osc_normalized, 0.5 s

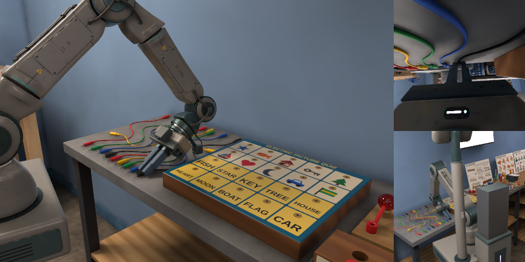R 385 -23 835, -81 -12 -57, 16 -99 0, 10. Base. Camera 96 -759 1222, 48 81 -34, 86 -51 0

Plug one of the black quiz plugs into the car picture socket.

[-0.004, 0.003, 0.098, 0.001, -0.042, 0.021, 1.00, 0.000, 0.000, 0.000]
